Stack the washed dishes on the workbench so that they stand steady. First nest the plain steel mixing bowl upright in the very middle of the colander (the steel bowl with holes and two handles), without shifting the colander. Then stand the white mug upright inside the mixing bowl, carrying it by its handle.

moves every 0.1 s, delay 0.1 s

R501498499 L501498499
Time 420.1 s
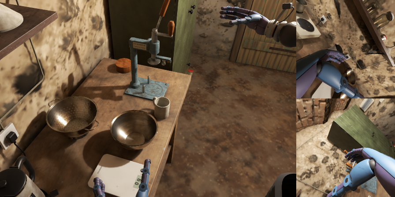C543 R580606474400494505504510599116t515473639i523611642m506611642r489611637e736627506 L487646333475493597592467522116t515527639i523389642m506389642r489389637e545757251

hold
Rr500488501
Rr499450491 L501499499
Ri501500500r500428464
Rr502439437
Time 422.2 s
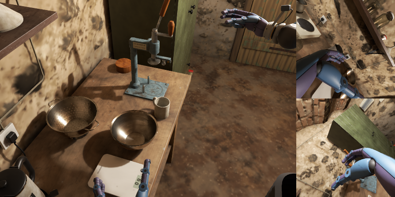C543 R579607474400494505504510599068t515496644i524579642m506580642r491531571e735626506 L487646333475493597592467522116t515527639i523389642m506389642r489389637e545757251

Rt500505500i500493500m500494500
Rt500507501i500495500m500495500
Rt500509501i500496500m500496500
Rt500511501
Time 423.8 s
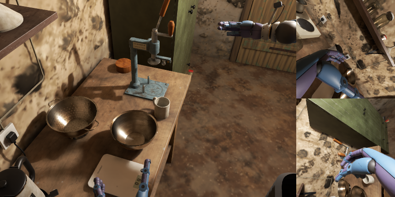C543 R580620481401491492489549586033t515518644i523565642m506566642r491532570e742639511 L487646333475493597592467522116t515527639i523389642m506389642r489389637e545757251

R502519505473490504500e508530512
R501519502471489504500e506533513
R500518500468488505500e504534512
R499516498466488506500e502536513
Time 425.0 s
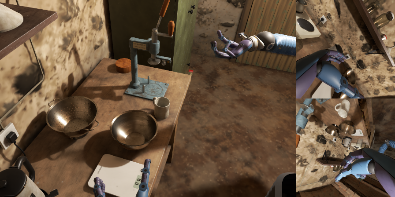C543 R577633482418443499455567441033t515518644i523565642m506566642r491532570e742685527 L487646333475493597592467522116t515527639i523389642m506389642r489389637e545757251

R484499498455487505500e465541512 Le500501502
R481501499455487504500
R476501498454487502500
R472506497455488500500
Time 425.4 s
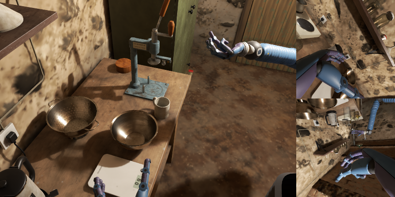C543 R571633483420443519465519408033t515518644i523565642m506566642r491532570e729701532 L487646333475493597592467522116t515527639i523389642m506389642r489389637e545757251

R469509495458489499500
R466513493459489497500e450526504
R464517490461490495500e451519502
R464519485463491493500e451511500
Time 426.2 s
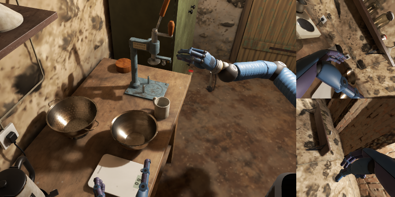C543 R538653475407499536481417447033t515518644i523565642m506566642r491532570e690715534 L487646333475493597592467522116t515527639i523389642m506389642r489389637e545757251

R469536464474496486500e454497493
R473536463476497485500e456494492
R477536463479498484500e460492492
R480535464483499485500e462490491
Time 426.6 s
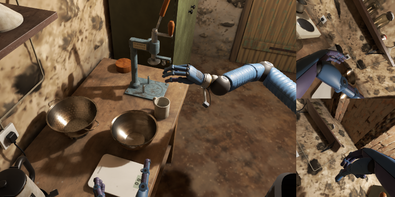C543 R524672460408529525465409479033t515518644i523565642m506566642r491532570e671713532 L487646333475493597592467522116t515527639i523389642m506389642r489389637e545757251

R485533466485500486500e466489491
R489532469487500486500e470489491
R492529471490501487500e472489491
R494525474492501488500e474489491
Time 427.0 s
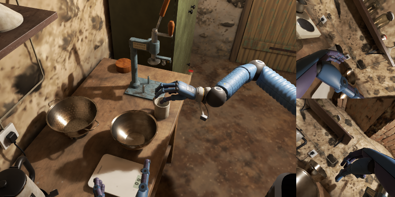C543 R518686447415550516449414497033t515518644i523565642m506566642r491532570e657708529 L487646333475493597592467522116t515527639i523389642m506389642r489389637e545757251

R497522478493502489500e478490492
R499520482494502490500e481491492
R500515485496502492500e485494495
R500512489497501494500e488495495
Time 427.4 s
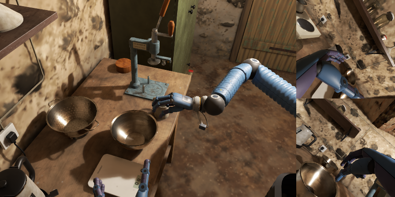C543 R517698436425565512435424508033t515518644i523565642m506566642r491532570e647704525 L487646333475493597592467522116t515527639i523389642m506389642r489389637e545757251

R501508492498501496500e491496496
R501503495499501498500e494496497
Re496500498
hold
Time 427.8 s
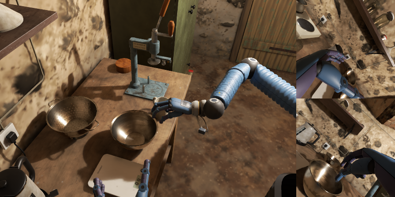C543 R516702433429569511432428511033t515518644i523565642m506566642r491532570e644701524 L487646333475493597592467522116t515527639i523389642m506389642r489389637e545757251

hold
hold
hold
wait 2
R502499500
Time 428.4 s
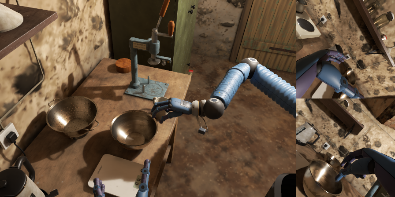C543 R516702433429569511432428511033t515518644i523565642m506566642r491532570e644701524 L487646333475493597592467522116t515527639i523389642m506389642r489389637e545757251

hold
hold
R501499500
R502507500
R504517500500500499500
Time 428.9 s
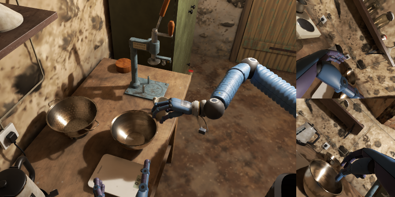C543 R517702433429569511432428511033t515518644i523565642m506566642r491532570e644701524 L487646333475493597592467522116t515527639i523389642m506389642r489389637e545757251

R506527500
R506532500e505518502
R503531500e504517501
R499526500e501516500
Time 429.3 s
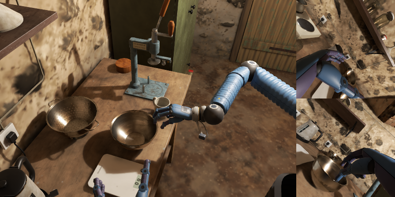C543 R518711433429570511431428511033t515518644i523565642m506566642r491532570e646707524 L487646333475493597592467522116t515527639i523389642m506389642r489389637e545757251

R497519500499500500500e499511499
R496513500e498508499
R497505500e498505499
R499502500e499505499
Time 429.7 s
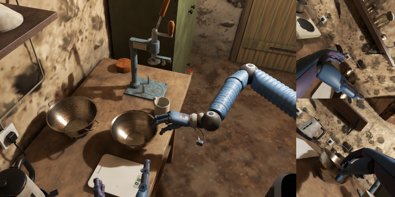C543 R517723434429570511431428511033t515518644i523565642m506566642r491532570e646712524 L487646333475493597592467522116t515527639i523389642m506389642r489389637e544757251

hold
hold
R501499500
hold
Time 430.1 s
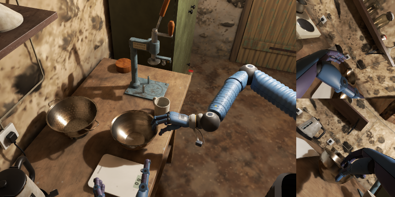C543 R516723434429570511431429511033t515518644i523565642m506566642r491532570e646712524 L487646333475493597592467522116t515527639i523389642m506389642r489389637e545757251

Rt500502500i500498500m500498500
R501499499t500505500i500495500m500495500
R500500499i500495500m500495500
Rt500505500i500495500m500495500
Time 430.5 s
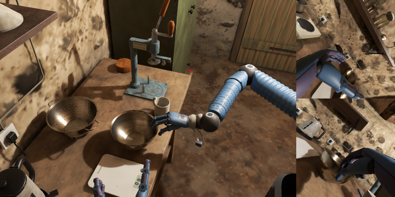C543 R516724433429570511431429511026t515521644i523562642m506562642r491532570e646713524 L487646333475493597592467522116t515527639i523389642m506389642r489389637e545757251

Rt500505500i500495500m500495500
Rt499500500i500495500m500495500
Rt500499500i500497500m500495500
Rt500510500i499496498m500496498
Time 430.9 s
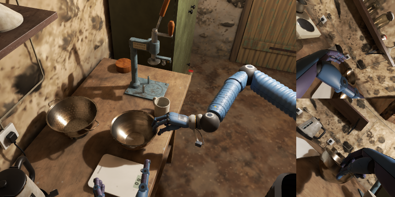C543 R516724433429570511431429511019t515523644i524557643m506557643r491532570e645713524 L487646333475493597592467522116t515527639i523389642m506389642r489389637e545757251

Rt502528498i498490495m500491495r500501497
Rt503543494i497484492m499486491r500500496
Rt503542493i497482492m499484491r500500496
Rt503537492i497480492m499481491r500501496
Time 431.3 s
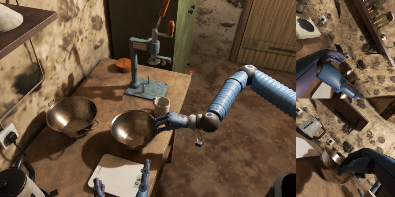C543 R516724434429570511431429511003t515535644i523554641m506554641r491532567e645713524 L487646333475493597592467522116t515527639i523389642m506389642r489389637e545757251

Rr500501496
Ri496480491
R501496500i495481491m497481490r500501497
R501488500
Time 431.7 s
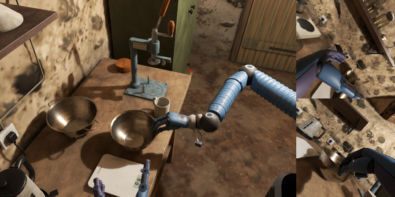C543 R516724434430570511431429511002t515536645i523552642m509553642r491533563e645713524 L487646333475493597592467522116t515527639i523389642m506389642r489389637e545757251

R500477500t504537491m497481489r500501497
R497465500e494483499
R492456501t506538491r500501497e492478498
R488450503e490476496
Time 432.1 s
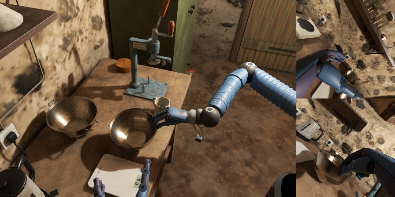C543 R515714434430570511430429511003t513535644i522551641m508554642r491534559e644709524 L487646333475493597592467522116t515527639i523389642m506389642r489389637e545757251

R486448503e489478496
R483450504e487478494
R478451505t508538492i497483492m497480488r500501500e485479492
R470456507e483480490
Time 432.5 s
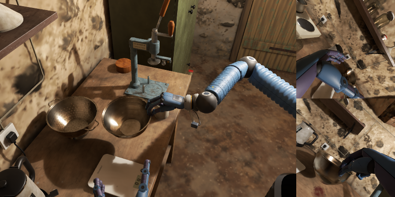C543 R509697435430571511430429511003t513535644i522551641m508554643r491535558e640698522 L487647333475493597592467522116t515527639i523389642m506389642r489389637e545757251

R464466508
R457477510
R453485511e474499484
R451493512501501502500e474499483
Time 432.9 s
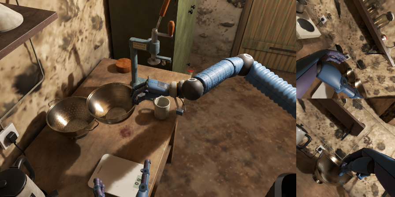C543 R493682439430571511430429511003t514534644i523552642m506553642r491536558e631691517 L487646333475493597592467522116t515527639i523389642m506389642r489389637e545757251

R451496511e474501482
R451497511e471503479
R451498511500501502500e471504478
R450500512e470504476
